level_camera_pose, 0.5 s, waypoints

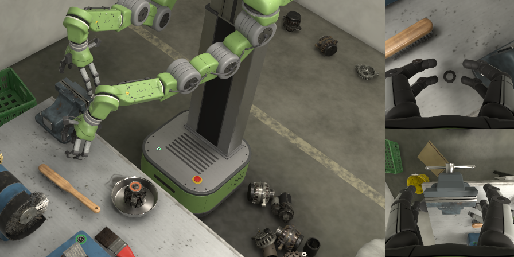R -222 1433 1483, 0 100 0, 74 0 -67, 126, tips 18 -74 147, 18 74 147, -18 74 147, -18 -74 147. L -233 1557 1271, -48 86 -16, -31 0 95, 44, tips 18 30 131, 18 -30 131, -18 -30 131, -18 30 131. Camera 1596, 9 74 67, 99 -12 0
R445858621500600500574500433126t500500500i500500500m500500500r500500500 L442889568452586484469500595044t500500500i500500500m500500500r500500500

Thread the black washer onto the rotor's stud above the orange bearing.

R444858621 L442897567452586484469500595040t500499500i500502500m500502500r500497500
